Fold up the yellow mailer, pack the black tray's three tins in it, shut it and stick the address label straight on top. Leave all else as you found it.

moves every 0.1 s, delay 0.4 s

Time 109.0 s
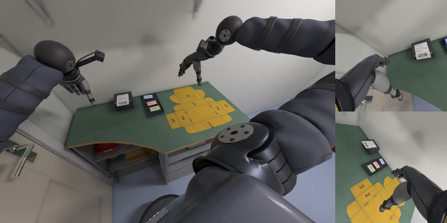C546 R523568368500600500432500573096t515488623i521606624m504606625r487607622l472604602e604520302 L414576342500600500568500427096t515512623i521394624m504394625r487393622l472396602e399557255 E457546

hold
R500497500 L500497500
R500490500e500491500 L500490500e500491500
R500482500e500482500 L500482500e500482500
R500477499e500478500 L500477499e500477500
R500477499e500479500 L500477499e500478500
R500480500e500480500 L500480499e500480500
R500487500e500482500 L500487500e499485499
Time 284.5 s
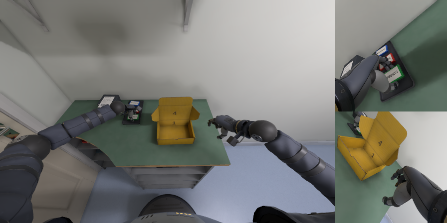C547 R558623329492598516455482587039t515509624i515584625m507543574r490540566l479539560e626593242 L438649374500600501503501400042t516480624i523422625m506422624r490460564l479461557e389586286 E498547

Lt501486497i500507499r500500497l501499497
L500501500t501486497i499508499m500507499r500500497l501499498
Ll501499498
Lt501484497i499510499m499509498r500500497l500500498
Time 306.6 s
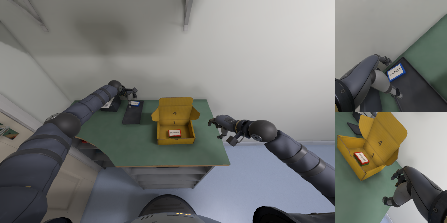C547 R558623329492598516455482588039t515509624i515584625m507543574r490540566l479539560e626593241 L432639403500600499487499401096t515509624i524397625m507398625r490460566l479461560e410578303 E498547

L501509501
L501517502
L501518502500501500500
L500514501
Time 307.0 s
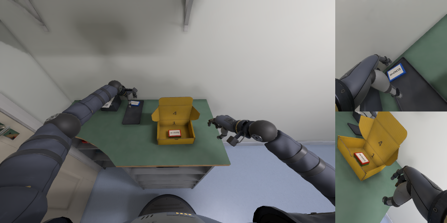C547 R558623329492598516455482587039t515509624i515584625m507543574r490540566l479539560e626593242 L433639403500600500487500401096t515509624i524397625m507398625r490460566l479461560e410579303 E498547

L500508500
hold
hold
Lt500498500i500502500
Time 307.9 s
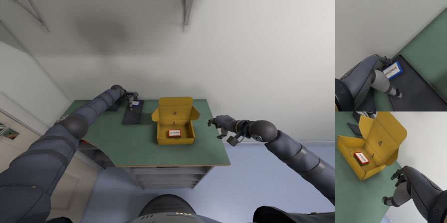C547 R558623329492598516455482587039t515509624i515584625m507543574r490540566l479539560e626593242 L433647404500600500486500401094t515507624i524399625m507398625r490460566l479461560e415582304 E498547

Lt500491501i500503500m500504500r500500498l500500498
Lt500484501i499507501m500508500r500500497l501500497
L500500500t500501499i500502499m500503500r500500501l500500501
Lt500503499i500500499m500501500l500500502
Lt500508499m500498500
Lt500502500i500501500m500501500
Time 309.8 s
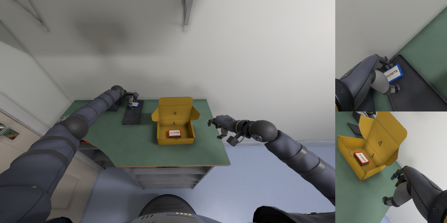C547 R558623329492598516455482587039t515509624i515584625m507543574r490540566l479539560e626593242 L433648404500600500486500401061t515491624i523415625m506415625r490460566l479461559e415582304 E498547

Lt501483497i500509499m500509498r500500497
Lt501485497i500509499m500510498r500500497l501499497
Lt501487498i499509499m500509499r500500497
Lt501487498r500500497l500500498
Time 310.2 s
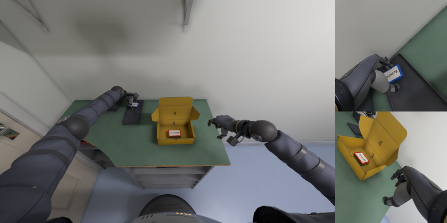C547 R558623329492598516455482587039t515509624i515584625m507543574r490540566l479539560e626593242 L433649404500600500486500401053t515486624i523418625m506418625r490460566l479461559e415582304 E498547

Lt501486497r500500497l500500498
Lt501485497l500500498
Lr500499497l500499498
hold
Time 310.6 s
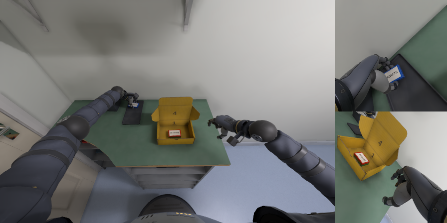C547 R558623329492598516455482587039t515509624i515584625m507543574r490540566l479539560e626593242 L433649404500600500486500401041t516479624i524423625m507423624r490460561l479460555e415582304 E498547

hold
L499486498r499499499l500499499
L500471495
L501458492e472482494
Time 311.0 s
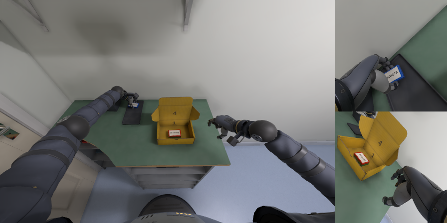C547 R558623329492598516455482587039t515509624i515584625m507543574r490540566l479539560e626593242 L433649404500600500486500401041t516479624i523423625m507423625r490460558l479460552e415582304 E498547

L504455487500499500500r500498499e471480493
L510464473
L516479460499498500500
L519490453499498500500
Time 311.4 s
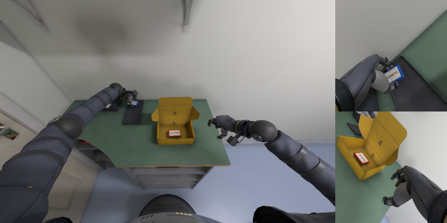C547 R558623329492598516455482587039t515509624i515584625m507543574r490540566l479539560e626593241 L433641402500600500486500401041t516479624i523423625m507423625r490459557l478459551e411581302 E498547

L520496451500498499500
L521499450500498499500e478502481
L521499450499498500500e483502484
L521499450499498500500e486502486
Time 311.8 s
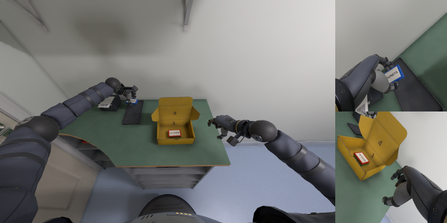C547 R558623329492598516455482587039t515509624i515584625m507543574r490540566l479539560e626593242 L438627390499600500488500401041t516479624i523423625m507423625r490457556l478459551e397575297 E498547

L521499450499498500500e489503488
L521500450499498500500e492504490
L522500450499498500500e495506492
L521499450499498500500e498505495
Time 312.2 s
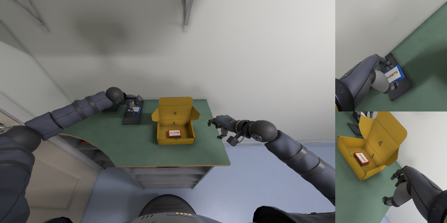C547 R558623329492598516455482587039t515509624i515584625m507543574r490540566l479539560e626593242 L447627368500600500492500400041t516479624i523423625m507423625r490457556l478459551e387576288 E498547

L522500450499498500500
L526500453499498500500
L532500458499498500500
L541501471499497500500
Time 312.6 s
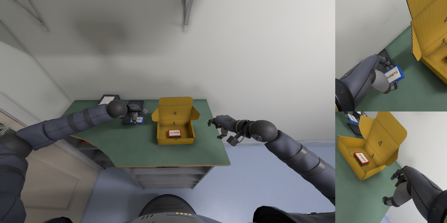C547 R558623329492598516455482587039t515509624i515584625m507543574r490540566l479539560e626593242 L456626347500600501495501400041t516479624i523423625m507423625r490457556l478459551e383578283 E498547

L549502484499497500500e544516530
L553503495499498500500e553512532
L553502503500498500500
L551502511
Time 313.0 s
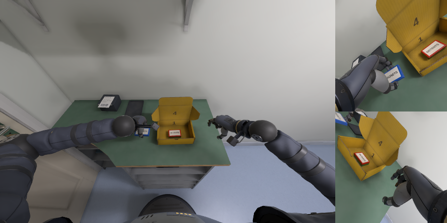C547 R558623329492598516455482587039t515509624i515584625m507543574r490540566l479539560e626593242 L468626328500600500499500400041t516480624i523423625m507423625r490457556l478459551e386582285 E498547

L549502519500499500500
L546501526500499500500e548498516
L542501527e542495513
L525500518
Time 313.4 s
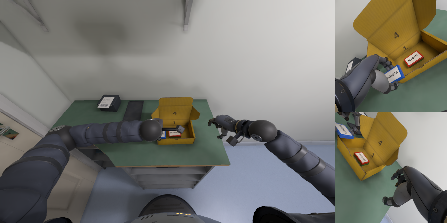C547 R558623329492598516455482588039t515509624i515584625m507543574r490540566l479539560e626593241 L490627326500600500503500400041t516480624i523423625m507423625r490457556l478459551e407589297 E498547

L508500506
hold
hold
hold
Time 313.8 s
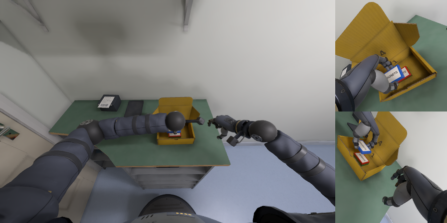C547 R558623329492598516455482588039t515509624i515584625m507543574r490540566l479539560e626593241 L509628336500600499504499400041t516479624i523423625m507423625r490457556l478459551e428589304 E498547

hold
L500513503t500485497i500507499m499508498
L499526506500499500500
L498529506
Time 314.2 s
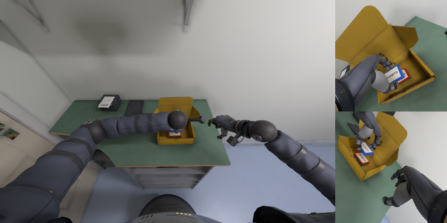C547 R558623329492598516455482587039t515509624i515584625m507543574r490540566l479539560e626593242 L510628337500600500504500400041t516479624i523423625m507423625r490457556l478459551e430589305 E498547

L499523505
L500517503
L500511501t500489498i500505500m500506499
L500506499t500496500i500502500m500502500
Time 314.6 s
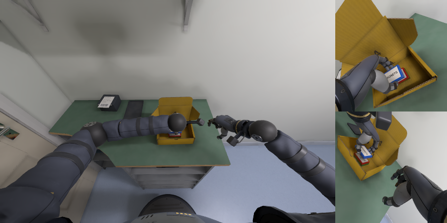C547 R558623329492598516455482587039t515509624i515584625m507543574r490540566l479539560e626593242 L509635339500600499504499400041t515479624i524423625m506423625r490457556l478459551e430591303 E498547

Lt500501500i500499500m500499500
Lt500502500i500498500m500498500
Lt500503500i500497500m500497500
Lt500504500i500496500m500496500
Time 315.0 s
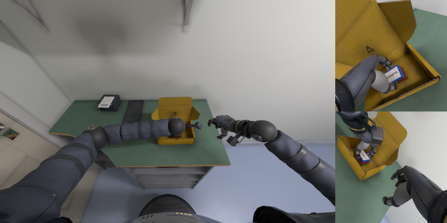C547 R558623329492598516455482587039t515509624i515584625m507543574r490540566l479539560e626593242 L509642340500600499504499400041t515480624i524423625m506423625r490457556l478459551e430595301 E498547

Lt500506500r500502504l500501502
Lr500501503l501502505
Lr500502507l500501504
Lr500500504
Lr500500504l500500502
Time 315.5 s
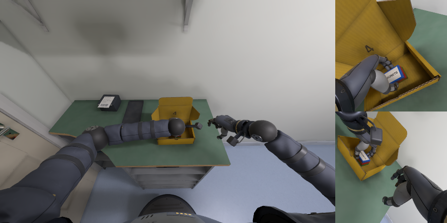C547 R558623329492598516455482587039t515509624i515584625m507543574r490540566l479539560e626593242 L509642340500600500504500400049t515484624i524420625m506419625r490457556l478459551e430595301 E498547

Lr500500502
Lr500500502
Lr500500502l501500502
hold
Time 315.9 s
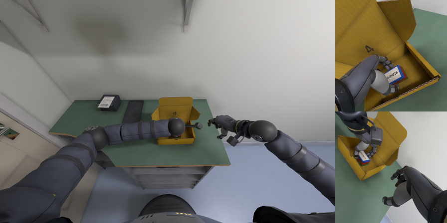C547 R558623329492598516455482587039t515509624i515584625m507543574r490540566l479539560e626593242 L509642340500600500504500400055t515488624i524418625m506418625r490459562l478460556e430595301 E498547

R500499500 Lr500501501e500496502
R500495500e500495501 L500495500l500501501e500492502
R500487500e500487501 L500487500e500486501
R500479500e500480501 L500479500e500481500
R500475499e501477502 L499475500e500478500
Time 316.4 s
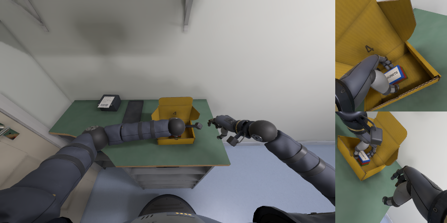C547 R558623329492598516455482587039t515509624i515584625m507543574r490540566l479539560e626593242 L509642340500600500504500400055t515488624i524418625m506418625r490459566l479460559e430595301 E498547

R499476499e501478502 L499476499e500479501
R499479500e500480501 L500479500e500480500
R500484500e499482499 L500484500e501481499
R500492500e498488498 L500492500e500487499
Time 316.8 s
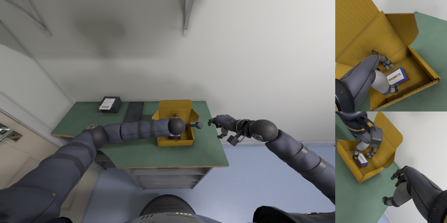C547 R558622329492598516455482587039t515509624i515584625m507543574r490540566l479539560e626594242 L509641340500600500504500400055t515488624i524418625m506418625r490460566l478461559e430595302 E498547

R500498500
hold
hold
hold
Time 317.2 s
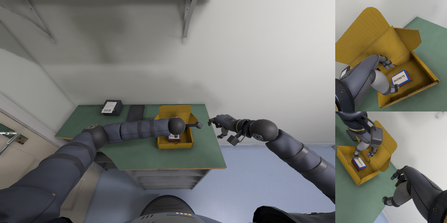C547 R558622329492598516455482587039t515509624i515584625m507543574r490540566l479539560e626594242 L509641340500600500504500400055t515488624i524418625m506418625r490460566l478461559e430594302 E498547

R498499506495507508500 L482499485502504500500
R496498512491514516500 L464498470503508500500
R493498514490517519500 L455498467504509499500
R493498513490517519500 L453497471504510499500e443492480
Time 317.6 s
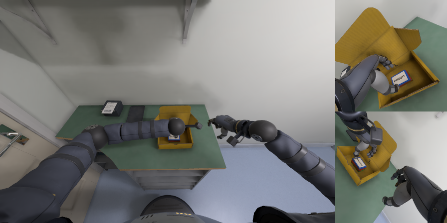C547 R558623329492598516455482587039t515509624i515584625m507543574r490540566l479539560e626593242 L509642340500600500504500400055t515488624i524418625m506418625r490460566l478461559e430594302 E498547

R494498514490517519500 L450498479504512499500e439485475
R496499514490517519500t500496500i501504500 L449496489504512499500e435479469
R496500514490517519500t500488500i501512500 L447494496504511497500e437475461
R495500513490516518500t500481499i500517500 L449492501503508493500e443473456
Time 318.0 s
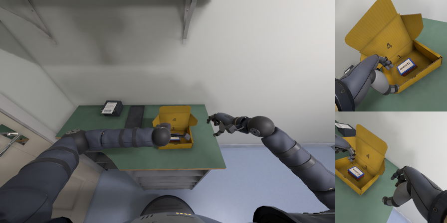C547 R555622334472596507477486596039t515509624i515584625m507543574r490540566l479539560e623599244 L495641329501600505494505400055t515488624i524418625m506418625r490460566l478461559e415595297 E498547

R494499512491516518500t500483499i500515499 L464491507499499487500e459479464
R494499512491517519500i500509498 L482489514495489481500e478489477
R495501513490517519500 L495489517493484478500e491497487
R496501514490517519500 L501490517492482478500
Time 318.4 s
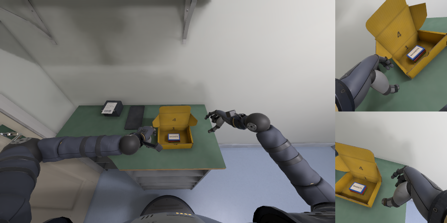C547 R552622339447585503504499600052t515501624i515593625m507543574r490540566l479539560e615607246 L472639325506599511477512403055t515488624i524418625m506418625r490460566l478461559e387586283 E498547

R495501513490517518500 L502491516492482478500
R493500511490517518500 L502491516492482479500t500504500i500496500m500496500
R492500511490517519500 L502491515492482479500t500513500i500488500m500488500
R493500512490517519500 L503491514492482479500t500520500i500480500m500481500
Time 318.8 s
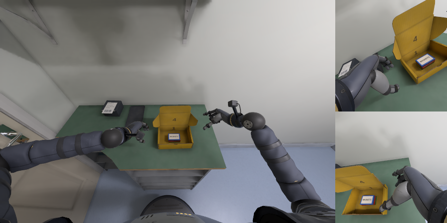C547 R549621345426567508527518595070t515488623i515603625m507543574r490540566l479539560e608615248 L466635330532594507496509400055t515488624i524418625m506418625r490460566l478461559e375581272 E498547

R494501512490516519500 L504492515492483479500t500519499i500481499m500481500
R494501510491515517500 L504492515492483479500e503507499
R496500506494510511500 L504491514492482479500e503508499
L504491513492482479500e505512498
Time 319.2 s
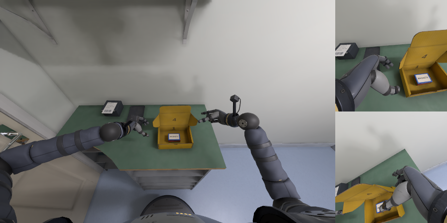C547 R546620351414546520541542581070t515488623i515602625m507543574r490540566l479539560e599622250 L469630337559580509524493403072t515496624i524409626m506409625r490460566l478461559e376583270 E498547

R500500500 L504492513492482478500e507514498
R500500500 L505492514492482479500
L506492514492483479500
L505493513493484480500
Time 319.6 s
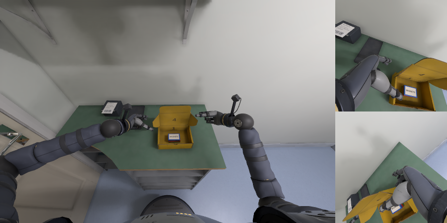C547 R544620355410531531544559568070t515488623i515602625m507543574r490540566l479539560e590626251 L471626344578560518543471414096t515511623i524394624m506394625r490460566l478461559e377587269 E498547

L502496507496490488500
L501498502499496496500
hold
L500500500500500500500
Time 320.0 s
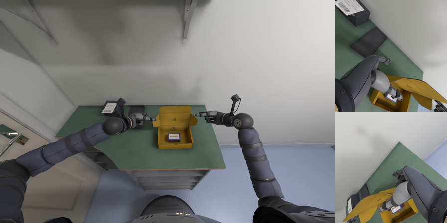C547 R543620355410531531544559568070t515488623i515602625m507543574r490540566l479539560e589626251 L473621351587537534550447431096t515512623i524394624m506394625r490460566l478461559e380593269 E498547

hold
hold
hold
hold
L500499499
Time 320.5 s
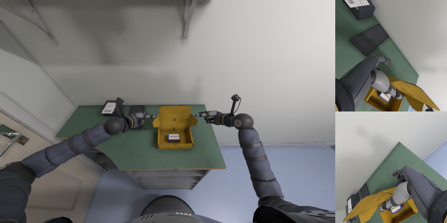C547 R543620355410531531544559568070t515488623i515602625m507543574r490540566l479539560e589626251 L474620352587531539550441436096t515512623i524394624m506394625r490460566l478461559e382596268 E498547

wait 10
Lt502500500i500499500
Lt524486502i500493497m500495499r500500502
Lt552456494i501477487m500483497r499497524l500500510
Lt557427475i502468479m499468489r495464552l495487535
Lt528412457i503471477m498463480r493411538l485448542
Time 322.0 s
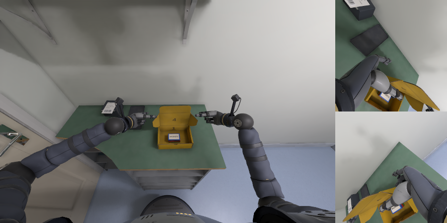C547 R543620355410531531544559568070t515488623i515602625m507543574r490540566l479539560e589626251 L474620352587531539550442436096t515512623i524394624m506394625r490460566l478461559e382596268 E498547

Lt489426457i502485486m498477485r494406508l480421515
Lm499489491r497435480l485435492
Lt482482490i500496496m500495495l496470485
Lt494495497m500495496r500491491l501492493
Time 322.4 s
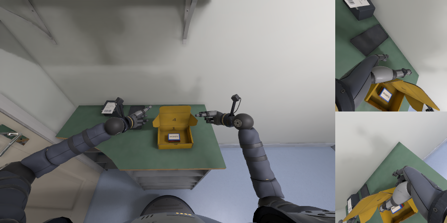C547 R543620355410531531544559568070t515488623i515602625m507543574r490540566l479539560e589626251 L474620352587531539550442436073t577456609i525369610m506368618r487443610l478456586e382596268 E498547

Lt497498500m500497497l501494494
Lt498499500i500497496l500496496
Li500497496l500497497
hold
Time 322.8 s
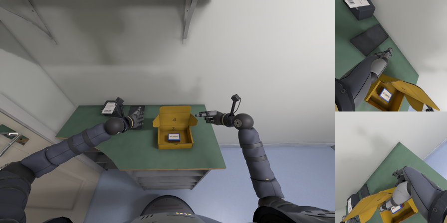C547 R543620355410531531544559568070t515488623i515602625m507543574r490540566l479539560e589626251 L474620352587531539550442436028t558397575i526360602m504349604r482358600l460382590e382596268 E498547

hold
Li501498497
Lt501500500i501497496
Li501497497
Lt501500500i500497496
Li500497497
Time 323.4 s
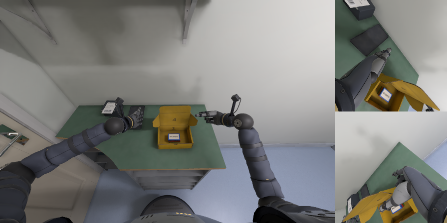C547 R543620355410531531544559568070t515488623i515602625m507543574r490540566l479539560e589626251 L474620352587531539550442436028t556396575i526358599m504347602r483355597l460377585e382596268 E498547

Lt499500500i499500500
Li500501501
Ri500504499 Li500501501
Rt517505501i501506498m499501506r500499501 Li501500500
Rt546537498i505522489m498510531r499500517l500499506 Li500501500
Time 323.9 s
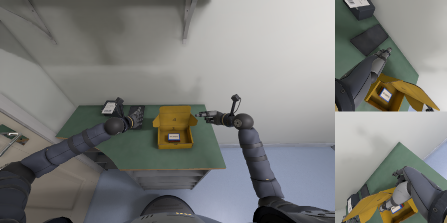C547 R543620355410531531544559568070t515488623i515602625m507543574r490540566l479539560e589626251 L474620352587531539550442436030t557397575i527355595m504347602r483355597l460377585e382596268 E498547

Rt558568481i508529483m497552551r496527548l497506527
Rt537588461i510531477m498596529r493579545l487541543
Rt497581455m500593497r494597514l478575523 Li500496495
Rt481550470m501553479r496574483l484573496
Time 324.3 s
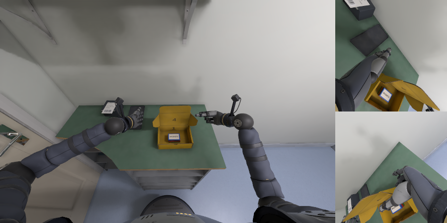C547 R543620355410531531544559568071t519488623i515606624m506543575r490540566l479539560e589626251 L474620352587531539550442436029t556396575i527358599m504347602r483355597l460377585e382596268 E498547

Rt481523486i501503496m501516488l497543481
Rt490507496m500508492r500510491l502510492
R497500500t494503499r500504496l501505495 L502500500i500501500
R485500499 L515500500i501497496
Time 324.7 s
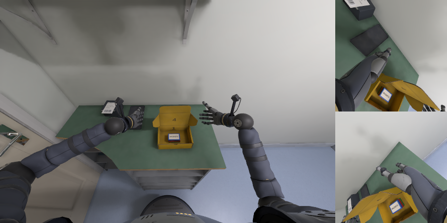C547 R543620355410531531544559568042t577580589i526640601m503632619r484612619l462578606e589626251 L474620352587531539550442436027t556396575i526361602m504347602r483355597l460377585e382596268 E498547

R471499498l500503497 L529500500e520511516
R464499498 L537500501499500500500
R465500498t500501499 L536499501i500497496
R471500495499501500500 L529500497i500501500
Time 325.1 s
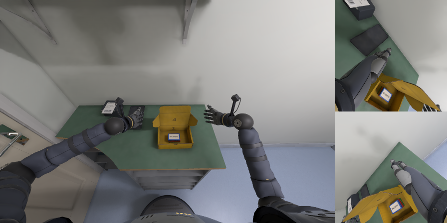C547 R543620355410531531544559568030t557603575i527643597m504652603r483644598l460620588e589627251 L474620352587531539550442436028t556396575i526360601m504347602r483355597l460377585e382596268 E498547

R478500492 L522500494i500497496
R481500492500501499500 L519501494
R482502494500501498500t501499500 L517501496499498502500e521515503
R484503499499503497500 L516503500498497503500l500501501e524514504
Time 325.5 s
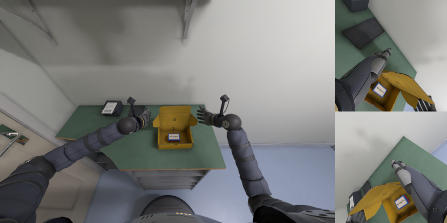C547 R529620354410531531544559568029t555604575i527643597m504653602r482645598l460623585e581629253 L488620352587531539550441436028t556396575i527359600m504347602r483355597l460377585e392602275 E498547

R485504503498504497500t500499500 L515504504498496503500i500501500
R485504505497505496500t500501500 L514504506498495504500i500497496
R486505503499505496500e491501507 L513505504499495504500e524510506
R491507495506503498500e502503487 L509506496506497502500t499499500e517519488
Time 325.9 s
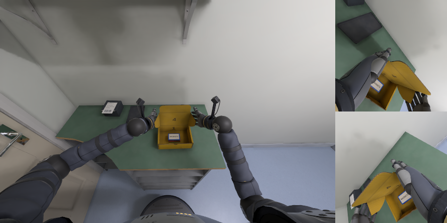C547 R521620351411533533546558567029t555604574i527643597m504653602r482645598l460623585e576631253 L497620350586533540551442437028t556396575i526359600m504347602r483355597l460377584e400607278 E498547

R494509485514500501500t499500502l500498502e507506464 L507509485514500500500e508527470
R495511479518499502500l500498503 L507510479518501499500i501497496l499502502e504529460
R495512478518498502500l499498503 L506511478518501499500t499501502i501497496l499502503e505528456
R495514479518498502500t499498504l499497503 L506513479518502498500t499501503i500497495e507526452
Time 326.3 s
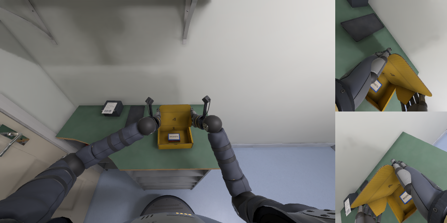C547 R515622353416539539555557561029t556604573i527643597m504653602r482645598l460624583e570632255 L502622352580539545559443443028t556396574i526359600m504347602r483355597l460376584e410611281 E498547

R495516480518498503500t498499504l499497503 L506515480518502498500t498501503i500498495e508524449
R496519480517498503500t496499505 L505518480518502498500l499504504e511521447
R496521480516497502500r500498502l498498502 L505520480517504499500t496501504i500499498l499504504e512517448
R498520482512492497500t498498504 L502521481512509505500i500500501e502508461
